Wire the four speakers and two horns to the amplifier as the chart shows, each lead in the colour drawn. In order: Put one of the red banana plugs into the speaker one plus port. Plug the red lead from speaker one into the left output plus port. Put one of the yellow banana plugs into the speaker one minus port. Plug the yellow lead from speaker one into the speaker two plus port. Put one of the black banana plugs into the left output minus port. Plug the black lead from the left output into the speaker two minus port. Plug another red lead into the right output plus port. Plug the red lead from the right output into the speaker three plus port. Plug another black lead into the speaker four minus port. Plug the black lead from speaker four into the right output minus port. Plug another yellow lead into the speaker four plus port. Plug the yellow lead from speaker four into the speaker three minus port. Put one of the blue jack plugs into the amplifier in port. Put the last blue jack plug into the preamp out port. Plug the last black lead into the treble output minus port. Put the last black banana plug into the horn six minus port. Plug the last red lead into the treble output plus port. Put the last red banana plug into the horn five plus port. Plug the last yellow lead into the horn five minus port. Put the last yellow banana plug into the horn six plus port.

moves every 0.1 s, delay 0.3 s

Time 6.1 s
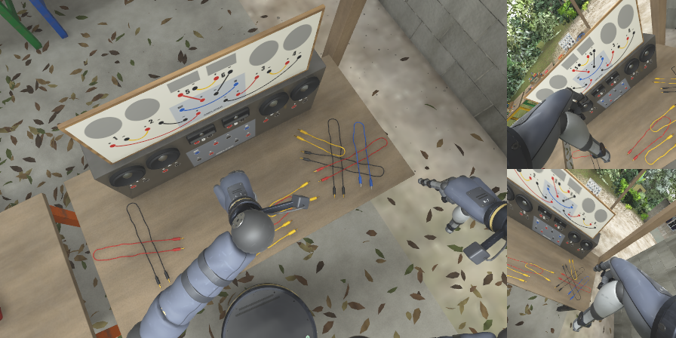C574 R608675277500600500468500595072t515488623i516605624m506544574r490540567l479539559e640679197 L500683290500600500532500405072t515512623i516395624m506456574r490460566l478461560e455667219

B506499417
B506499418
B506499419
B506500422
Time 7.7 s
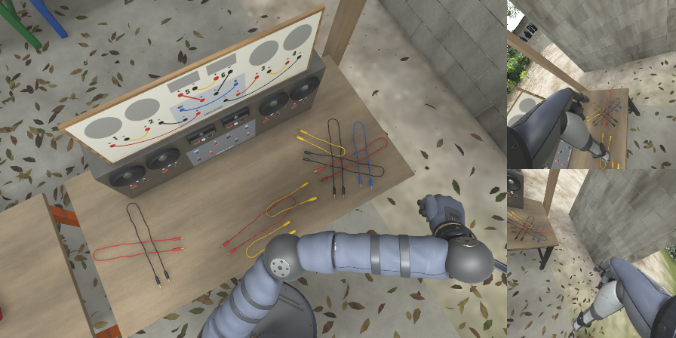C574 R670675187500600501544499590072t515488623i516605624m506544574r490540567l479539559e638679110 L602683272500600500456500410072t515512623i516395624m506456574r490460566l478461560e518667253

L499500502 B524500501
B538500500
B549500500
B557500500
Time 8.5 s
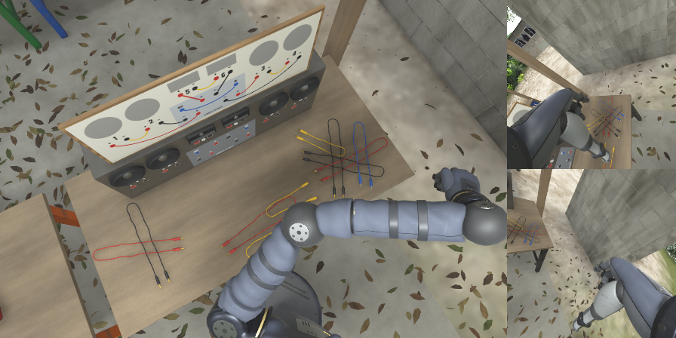C574 R682675209500600501545500589072t515488623i516605624m506544574r490540567l479539559e650679135 L614683294500600500456500410072t515512623i516395624m506456574r490460566l478461560e530667279

B546500500
B536500500
B523500500
B509500501
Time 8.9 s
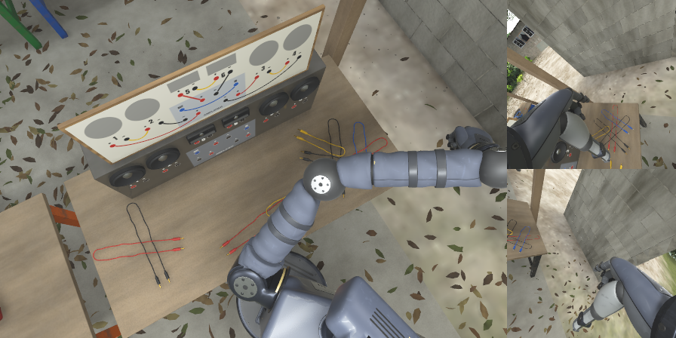C574 R694675233500600500545500589072t515488623i516605624m506544574r490540567l479539559e660679156 L627683319500600500455500411072t515512623i516395624m506456574r490460566l478461560e541667300

B502500506
R495497493 B500500515
B502500526
L499502505 B503500536
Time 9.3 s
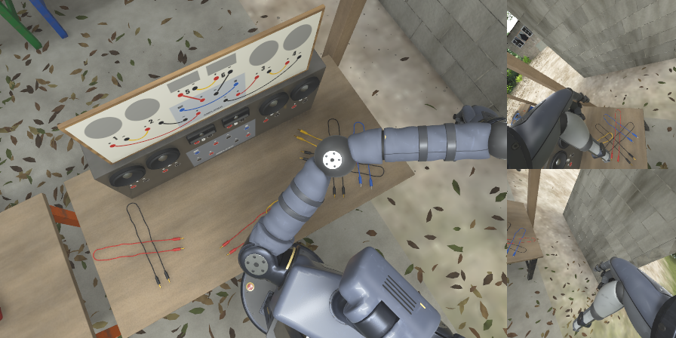C574 R697675239500600500545500589072t515488623i516605624m506544574r490540567l479539559e663679162 L630683325500600499455499411072t515512623i516394624m506456574r490460566l478461560e544667305

R501502508 B504500545
R500501506 B505500553
L498499500 B506500560
B506500566
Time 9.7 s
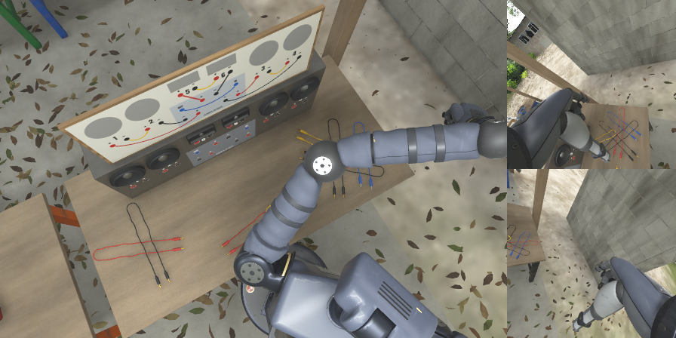C574 R694675254500600501536499593072t515488623i516605624m506544574r490540567l479539559e668679175 L618683333500600500465500406072t515512623i516394624m506456574r490460566l478461560e535667306

R498499499 B506500572
B507500576
L499500502 B508500579
R499500502 B508500581
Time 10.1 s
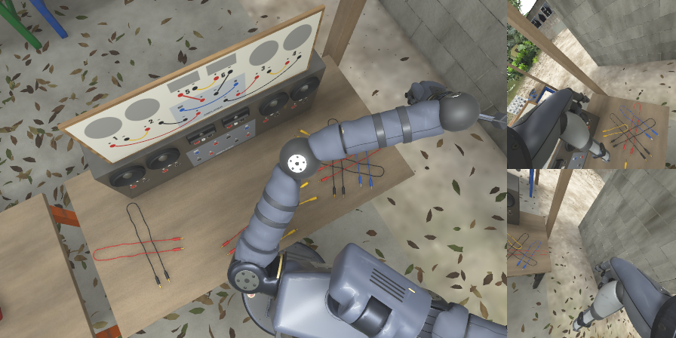C574 R683675285500600501517499599072t515488623i516605624m506544574r490540567l479539559e674679202 L594683347500600500484500401072t515512623i516394624m506456574r490460566l478461560e518667305

B508500582
B507500581
B507500578
B507500574
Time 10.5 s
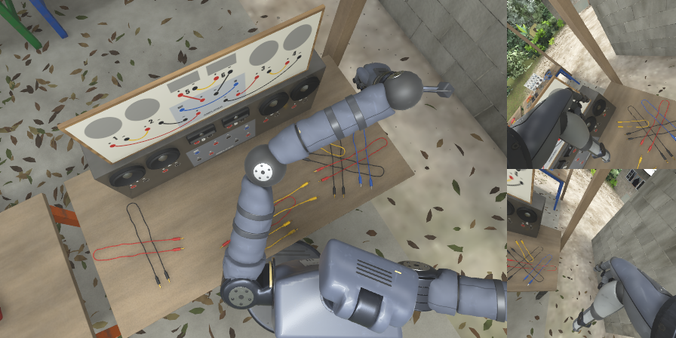C574 R667675316500600500496500600072t515488623i516605624m506544574r490540567l479539559e674679237 L566683358500600500505500400072t515512623i516394624m506456574r490460566l478461560e498667299

B507500569
B506500563
B505500556
B504500548
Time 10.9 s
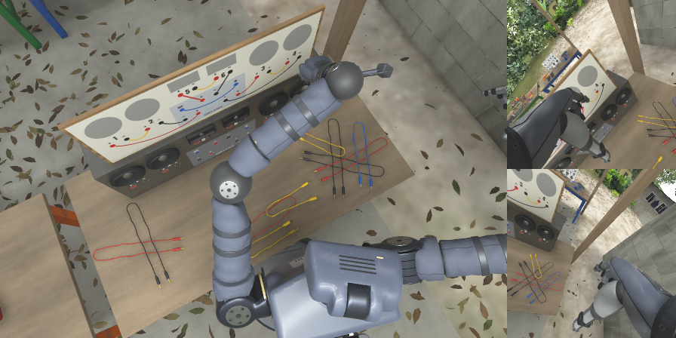C574 R641675343500600500473500596072t515488623i516605624m506544574r490540567l479539559e667679268 L533683361500600500527500404072t515512623i516394624m506456574r490460566l478461560e481667289

R501499497 L501499498 B504500539
B503500529
R502500499 L502500500 B502500518
B501500508
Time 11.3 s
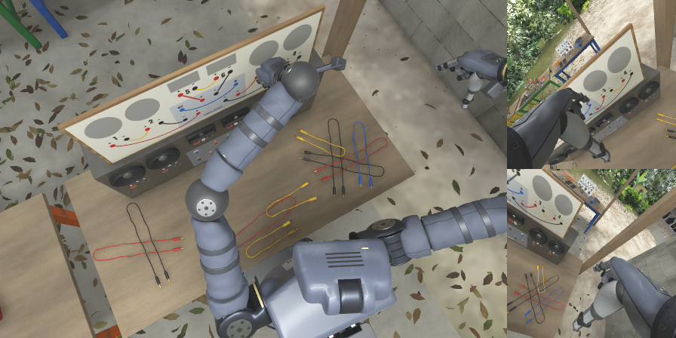C574 R619675359500600500458500591072t515488623i516605624m506544574r490540567l479539559e658679287 L510683359500600500542500409072t515512623i516394624m506456574r490460566l478461560e471667280

R503500499 L503500500
hold
hold
hold
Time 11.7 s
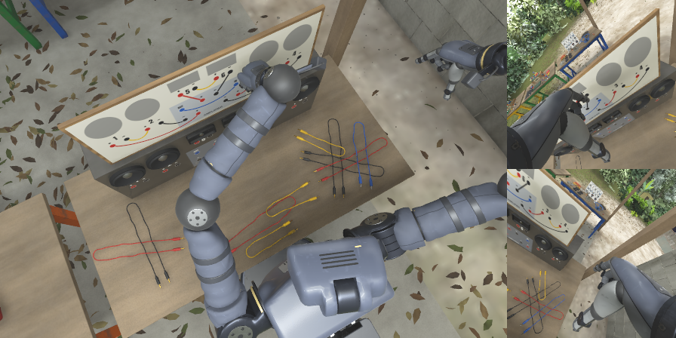C574 R613675363500600500454500589072t515488623i516605624m506544574r490540567l479539559e656679291 L504683358500600500547500412072t515512623i516394624m506456574r490460566l478461560e469667278

hold
hold
hold
hold
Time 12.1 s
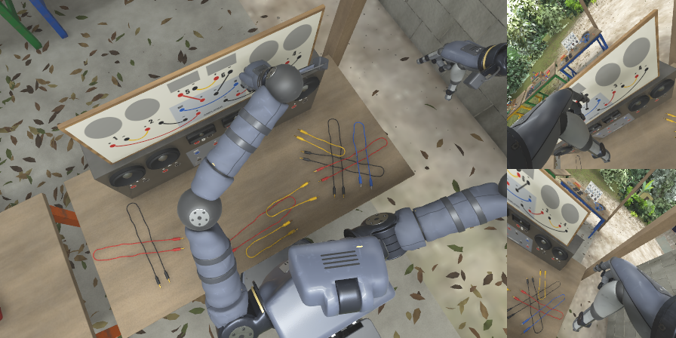C574 R613675362500600500454500589072t515488623i516605624m506544574r490540567l479539559e656679291 L505683358500600500547500412072t515512623i516394624m506456574r490460566l478461560e470667278

R499507501498499503500t500506502i500494502 L496505497500501498500t500494502i500506502e489499496
R496516504496498505500t500512501i500489501 L490512494501503495500t500488501i500511501e474499491
R492531510490497506500i500488501 L480524491501505491500i500512501e454510489
R489544515485497506500t500511499i500489496 L470537489500505486500t500489499i500511496e438525488
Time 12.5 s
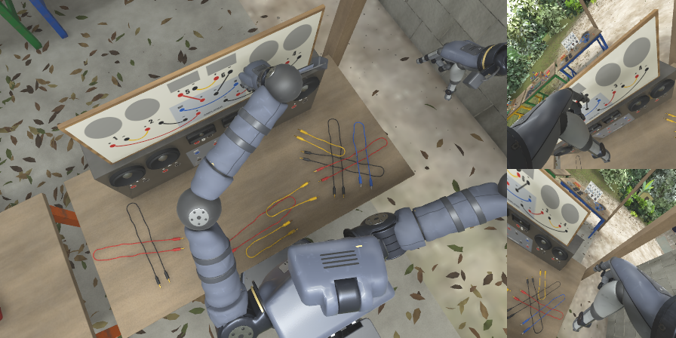C574 R614676362498600499453500588071t515489623i516604624m506544574r490540567l479539559e656680292 L504684357501600500546500411070t515511623i516396624m506456574r490460566l478461560e468667278

R487553518482498505500t500509495i500488489 L462546487500505483500t500491495i500512489e432539487
R485557519482499504500t500511489i500487483 L459550486499504483500t500489489i500513483e434547481
R486559517485499504500t501512484i501489486 L460550483499504484500t501488484i501511486
R486559515489499504500t501510487i501490493 L462549481499503485500t501490487i501510493
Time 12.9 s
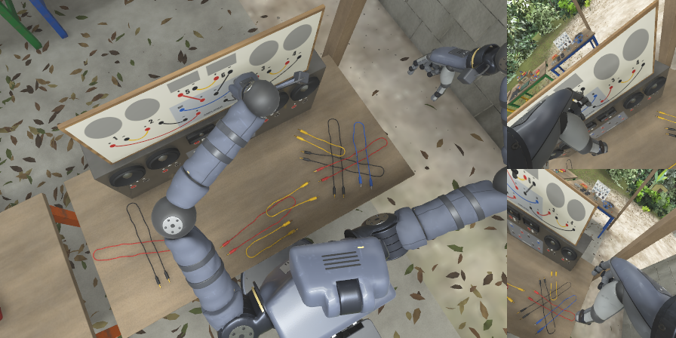C574 R610690366490598483450510586049t515502624i516589623m506544574r490540567l479539559e657687299 L496695354516599501540494409049t515498624i516411623m506456574r490460566l478461560e444677272

R486558513492499505500t501512492i501490498 L464549480499503487500t501488492i501510498
R484558512495500505500t500510497i500495500 L464550479498502488500t501490497
R482558512499500506500t501510499i501495500 L464550478498502490500t501490499i501505500e469539461
R481557511503499508500t500502499i500497499r500500499 L464550477499502492500t500498499i501503499e474534458
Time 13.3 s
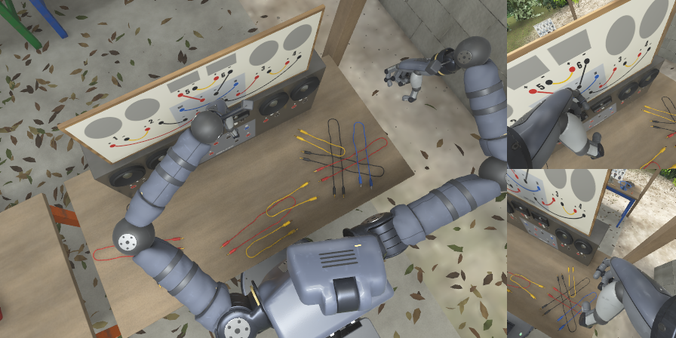C574 R603715373485592463447525581027t517517608i517574608m506544574r490540567l479539559e656696306 L480717346538592499533485407027t517483608i517426608m506456574r490460566l478461560e421697260

R481554509506498509500t500508497i502487495m500500498r500500497l500501498e502571507 L465550475499503493500t500492497i502512495m500500498r500500497l501499498
R481552508508498510500t500499500i500497500m501500500r500500499l500501500e496582504 L467549473499503494500t500501500i500502500m499500500r500500499l501500500
R481553508510498511500t501501500i500500501m500500501l500500501e491578498 L467549472500503496500t500499501m500500501
R480554508512498512500t501504499i501497499m500500501l500500501e490568489 L468548471500503498500t501495499i501504500m500501500l500500499
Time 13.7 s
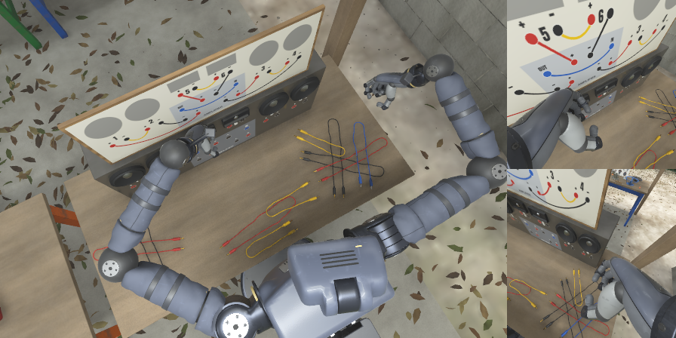C574 R594743378475589463443517580013t517527606i518565606m506543574r490540566l479539559e658717310 L463741335552585495526478406012t517473606i518435606m506456574r490460566l478461560e410713243

R478554506513498513500t500501501i499502501r500500501 L469548469501503499500t500499500i499498501m500500501r500500501l500499500
R478554505513498514500 L470547467501503500500i499498501
R480551506512497515500i499504502 L471547466501503502500l500500501
R482546506510496514500t500499500 L472546466502504503500
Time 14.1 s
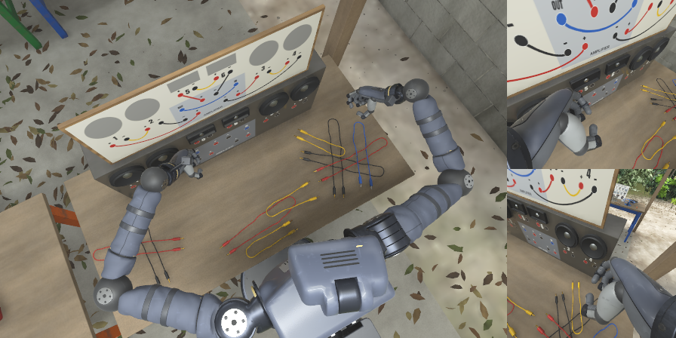C574 R586763382462589475439497580007t518530605i518562606m506543574r490540566l479539559e653747307 L451759324555583493522478405007t518469606i519439606m506457574r490460565l479461559e405724225

R487535505506496510500 L473546465502504504500
R492522503503497506500 L473546465502504504500
R496510502501499503500 L474545464503504504500
L475545463503505505500
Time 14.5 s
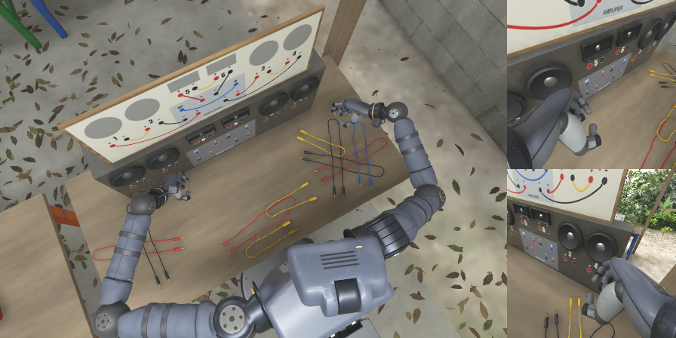C574 R577784385445583486439472574011t517529606i517565608m506543574r490540566l478540559e643767301 L438780310553585493517481403011t517471606i517435608m506456575r490460566l479461560e406728208

L476545464503505506500
L477544465503505505500
L477544466503505504500
L478543468503505504500
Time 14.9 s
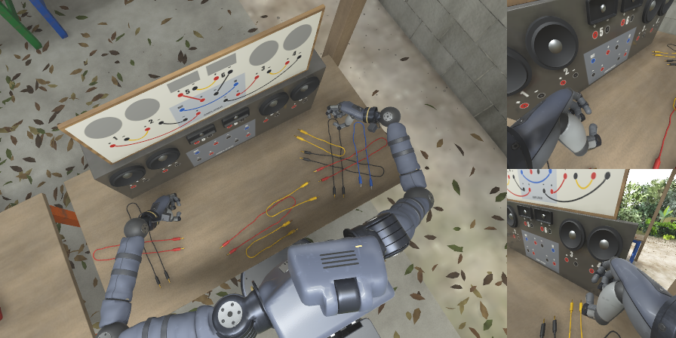C574 R575788385442581486439469573011t517529606i518565608m506543574r490540566l478540559e641769301 L427800294546588493512486402011t517471606i517435608m506456575r490460566l478461560e407730197

L479542472502505502500e502508498
L481539477501504500500e501511504
L487530486501503500500
L493521492
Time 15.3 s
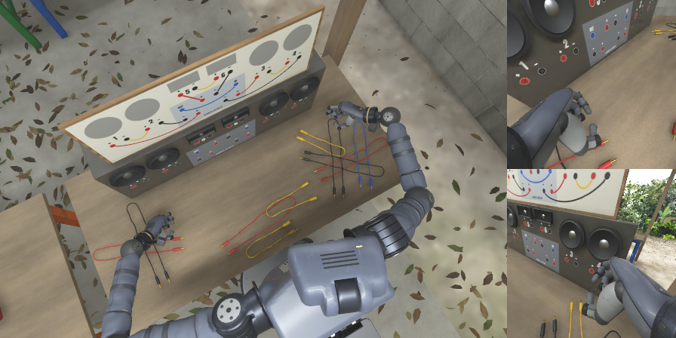C574 R575788385442581486439469573011t517529606i518565608m506543574r490540566l478540559e642769301 L417819280541591494506490401011t517471606i517435608m506456575r490460566l478461560e409732193

L497510497
L499503499
hold
hold
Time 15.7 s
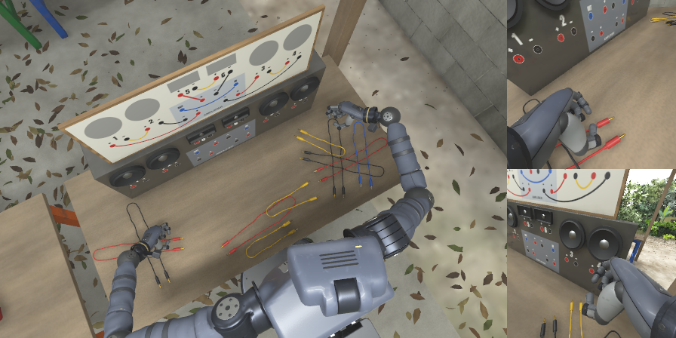C574 R575788385442581486439469573011t517529606i518565608m506543574r490540566l478540559e642769301 L412831274541591493502491400011t517471606i517435608m506456575r490460566l478461560e409736195

L505507501500498500500
L510514500500496500500
L512517500500495500500
L509514500500496500500
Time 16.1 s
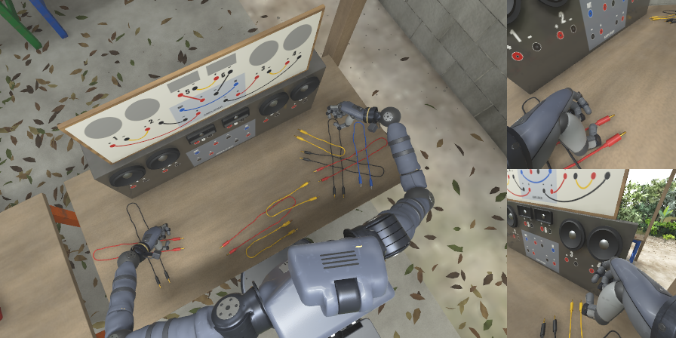C574 R575788385442581486439469573011t517529606i518565608m506543574r490540566l478540559e642769301 L413833274541591494504491400011t517471606i517435608m506456575r490460566l478461560e409737195

L505511500
L502509500
L500508500
L500507500
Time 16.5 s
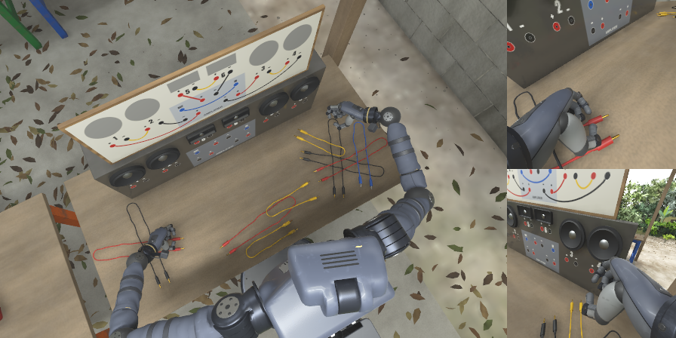C574 R575788385442581486439469573011t517529606i518565608m506543574r490540566l478540559e642769301 L416838274541591496509491401011t517471606i517435608m506456575r490460566l478461560e410740195

hold
hold
hold
L501502498t500496500i500503501
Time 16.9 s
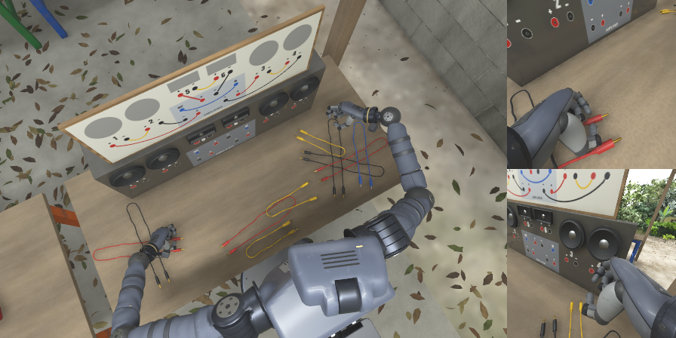C574 R576788385442581486439469573011t517529606i518565608m506543574r490540566l478540559e642769301 L416840275541591496509492401010t518471606i518436607m506456575r490460566l478461560e410741196

L501500498t500495500i500504501
hold
Li500504500
Lt500498500i501505500
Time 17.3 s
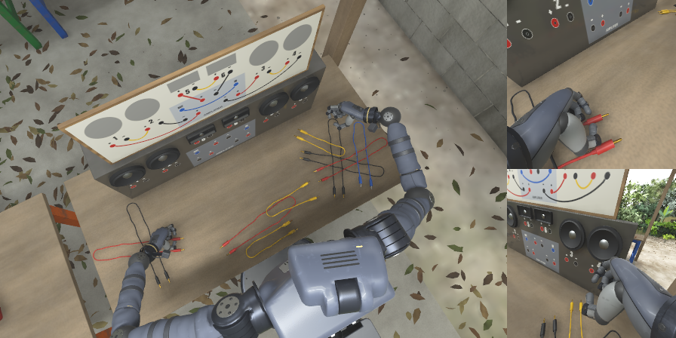C574 R575788385442581486439469573011t517529606i518565608m506543574r490540566l478540559e642769301 L416840274541591496509492401005t518468606i518438608m506456575r490460566l478461560e410741196

hold
Lt500498500i500502500
Lt501493496i501507496m500500498r500500499l500500499
Lt502483490i503515490m500500497r500500497l501500497
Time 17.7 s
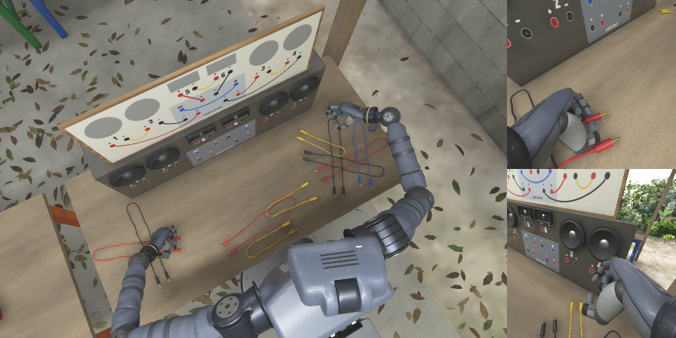C574 R575788385442581486439469573011t517529606i518565608m506543574r490540566l478540559e642769301 L416840274541591496509491401002t518466606i519442608m506456575r490460566l478461560e410741196

Lt503477484i505521484m500500497
Lt502482488i504518487m500500497r500500497l501499497
Lt502484491i504516490m500500497r500500497l501499497
L500499500t501489494i502513493m500500497r500500497
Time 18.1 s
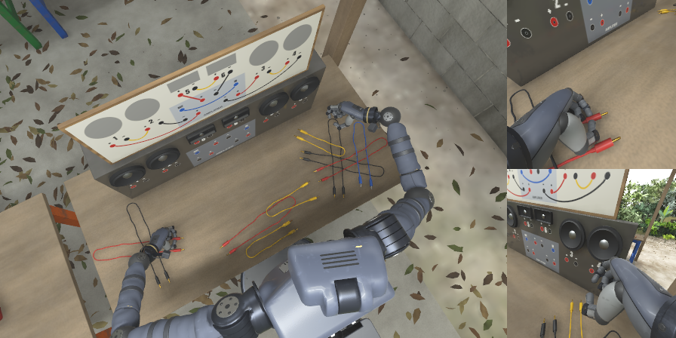C574 R575788385442581486439469573011t517529606i518565608m506543574r490540566l478540559e642769301 L416840274541591496509491401000t518464605i519443607m506456572r490460564l479461557e410741196

L499495500500499500500t501490495i502512494m500500497r500500497l500500498
L499490500499498500500m500500497r500500497l500500498
L499486501497494499500
L498485501495489499500t503488493i495509494m500500497r500499497l500499498
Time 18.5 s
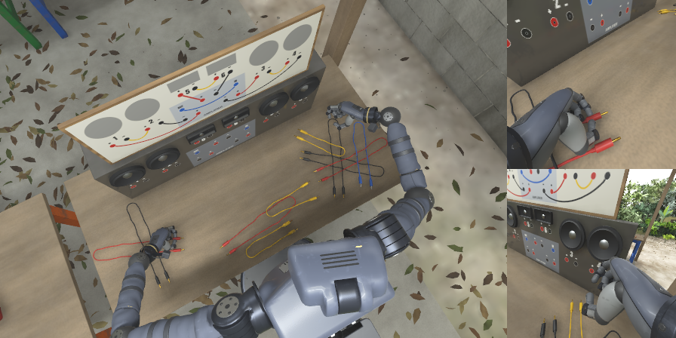C574 R575788385442581486439469573011t517529606i518565608m506543574r490540566l478540559e642769301 L416838274541591496510491401000t517464606i525444607m506456568r490460560l479460554e410740196

L497486503493486498500
L495487503491484496500
L494488505490482494500t504489493m500499498r499499499l500499499
L492488506489479492500e497491505
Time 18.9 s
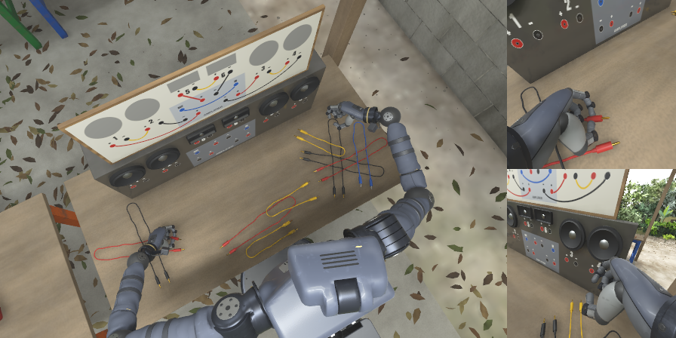C574 R576788385442581486439469573011t517529606i518565608m506543574r490540566l478540559e642769301 L415832275544590495525483405000t517464606i518443608m506456565r490459557l479459552e409735194

L490489508489477489500t502489494r500498499e497493508
L489489510489475487500
L488489511489473485500
L486489512490472484500
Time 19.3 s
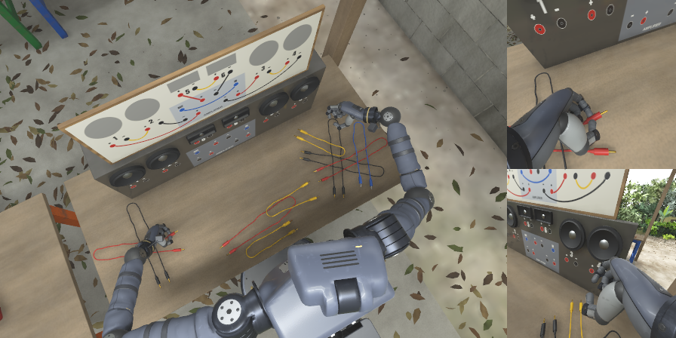C574 R575788385442581486439469573011t517529606i518565608m506543574r490540566l478540559e642769301 L412827278557582498549463421000t519464606i518443608m506455563r490458556l478458551e408731196

L486489513491471485500
L486488513492471486500
L486487513492471487500
L486486513492471489500
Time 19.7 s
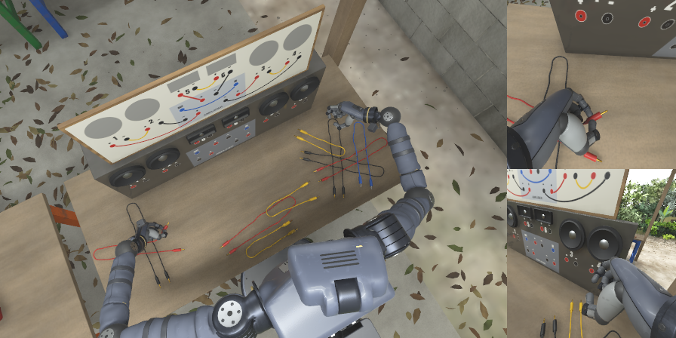C574 R575788385442581486439469573011t517529606i518565608m506543574r490540566l478540559e641769301 L407822283571570511564443449000t519464606i518443608m506455563r490457556l478458551e407731200

L487484513492472491500
L488484513492473493500e498491505
L488484515491473493500
L487484518491473492500
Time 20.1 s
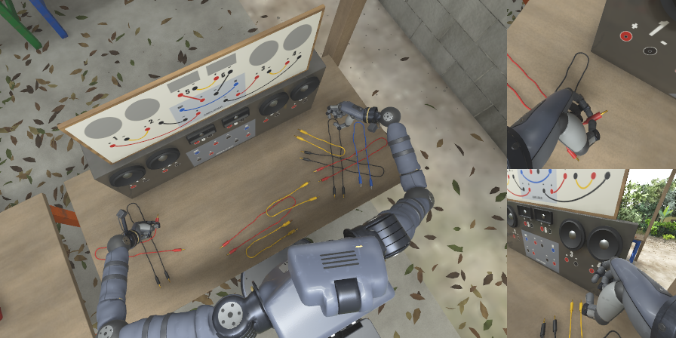C574 R575788385442581486439469573011t517529606i518565608m506543574r490540566l478540559e641769301 L401815290571560538567427489000t519464606i519443608m506455563r490457556l478458551e407730202

L484488523493472490500
L482493528497472490500
L481498533500480492500
L481502533501490496500t501487493i503513491
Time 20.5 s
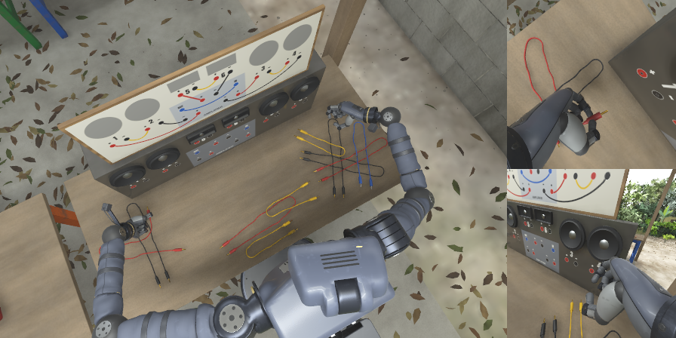C574 R576788385442581486439469573011t517529606i518565608m506543574r490540566l478540559e642769301 L394809300559556558554419524000t519464606i519443608m506455563r490457556l478458551e406728208

L485503526501496498500t500490495i502511493
L491502515t501490495r499499500
L496501507
L499500501500500501500
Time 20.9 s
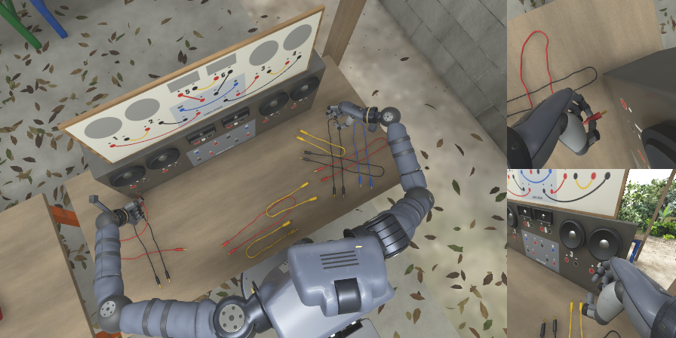C574 R575788386442581486439469573011t517529606i518565608m506543574r490540566l478540559e642769301 L387810313553552567545416530000t518464606i518443608m506455563r490457556l478458551e406732220

hold
hold
L500500501
L499500502501501501500e500497501
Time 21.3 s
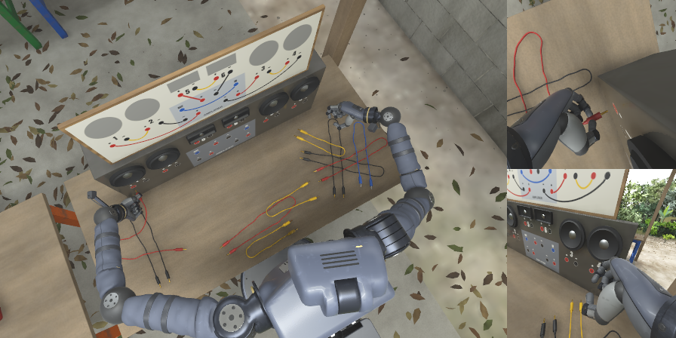C574 R575788385442581486439469573011t517529606i518565608m506543574r490540566l478540559e642769301 L386810313553553567545416530000t519464606i519443608m506455563r490457556l478458551e406732222

L498499504503502502500
L497499505503502502500
L497500505502501501500
L497500505
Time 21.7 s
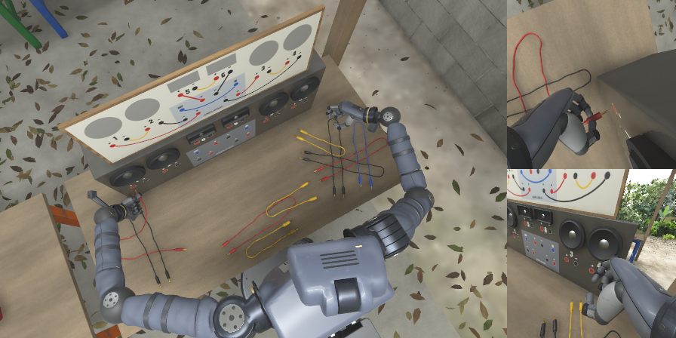C574 R575788385442581486439469573011t517529606i518565608m506543574r490540566l478540559e642769301 L386810314553552567547416528000t519464606i519443608m506455563r490457556l478458551e406732223

L497500505
L497500505
L497500504
L496499504
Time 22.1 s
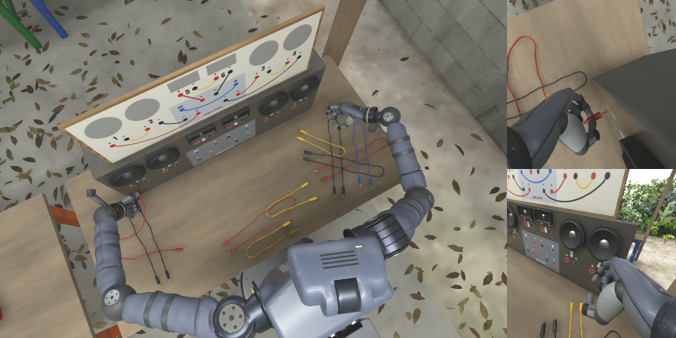C574 R575788385442581486439469573011t517529606i518565608m506543574r490540566l478540559e642769301 L384810317553551567548416526000t519464606i519443608m506455563r490457556l478458551e407733225

L497499503
R500500500 Lt501487493i503514490
Lt502485492i504516489
Lt502482490i504518487
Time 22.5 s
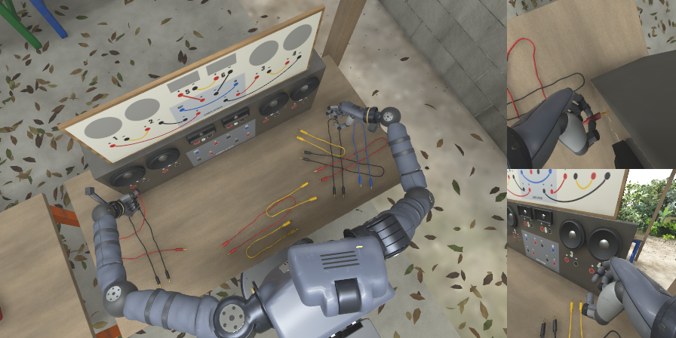C574 R576788385442581486439469573011t517529606i518565608m506543574r490540566l478540559e642769301 L383809318553552567548416526000t518464606i519443608m506455563r490457556l478458551e407733227

Lt503480488i505520485
L499499502t505473480i507526477
L498499504499499499500t505472479i507526476
L497498506498498498500t505471478i507528475
L496498508497498498500
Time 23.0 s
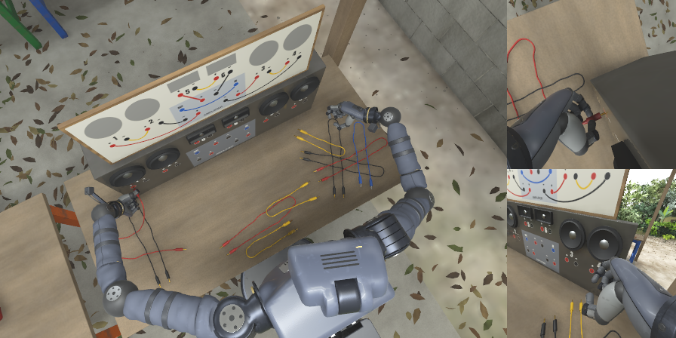C574 R576788385442581486439469573011t517529606i518565608m506543574r490540566l478540559e642769301 L383809318553552567548416526000t518464606i518443608m506455563r490457556l478458551e407733227

L495498508496498498500
L494498510497497499500
L493499512498497499500
L493499512
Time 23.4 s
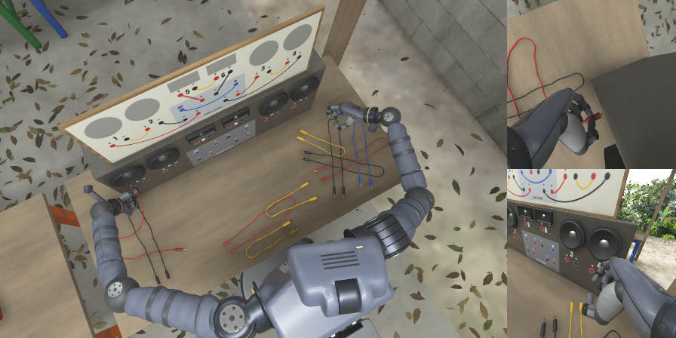C574 R576788385442581486439469573011t517529606i518565608m506543574r490540566l478540559e642769301 L382809319553553566545416531000t516463606i518443608m506455563r490457556l478458551e408734231

L494499510
L495499510500499500500
hold
hold
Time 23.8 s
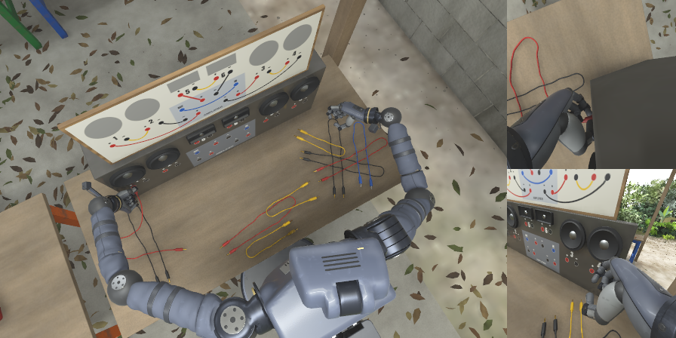C574 R576787385442581486439468573011t517529606i518565608m506543574r490540566l478540559e642769301 L381809321552554566543417534000t514462605i518442608m506455563r490457556l478458551e409734235

hold
L497500505501502500500t505485491i504517490
L498500502500503500500t501500500i500501500
L500500500500503500500t500501500i500499500
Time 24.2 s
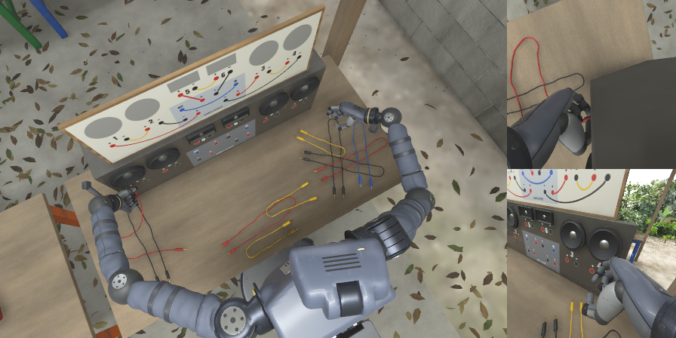C574 R576787385442581486439468573011t517529606i518565608m506543574r490540566l478540559e642769301 L381809321552555566543417535000t514462605i518442608m506455563r490457556l478458551e409734235

L502500499500502500500t500503500i500497500
L503500498t500503500i500496500
L502499497499501500500t501508501i499493499m500501503r500501502l500501501
R500500500 L499496491t502507501i499493499m500500506r500502506l500500503
